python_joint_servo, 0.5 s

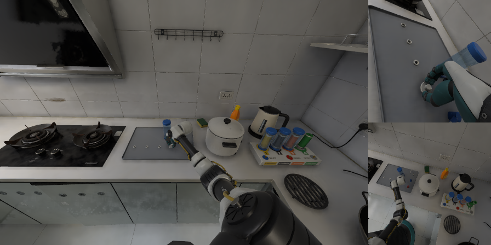R joints 28 31 74 33 -65 -8, 564 -461 830, 0 0 -100, 100 -1 0, 22, tips 15 28 124, 23 65 125, 7 65 125, -10 40 67, -21 39 59. Torso joints 347. Base. Head -45 34. Camera 73 -68 1465, 56 -59 -58, -71 -71 2
arm.servo_j([0.484, 0.544, 1.295, 0.583, -1.136, -0.147])
arm.gripper.move(0.022)
arm.move_thumb(0.015, 0.028, 0.124)
arm.move_index(0.023, 0.065, 0.125)
arm.move_middle(0.007, 0.065, 0.125)
arm.move_ring(-0.010, 0.040, 0.067)
arm.move_little(-0.021, 0.039, 0.059)
torso.move(0.347)
base.move(0.000, 0.000, 0.000)
head.move(-0.787, 0.591)

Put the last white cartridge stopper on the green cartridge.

arm.servo_j([0.485, 0.544, 1.294, 0.583, -1.135, -0.148])
arm.gripper.move(0.012)
arm.move_thumb(0.015, 0.033, 0.124)
arm.move_index(0.023, 0.061, 0.125)
arm.move_middle(0.007, 0.060, 0.125)
arm.move_ring(-0.010, 0.040, 0.066)
head.move(-0.786, 0.592)
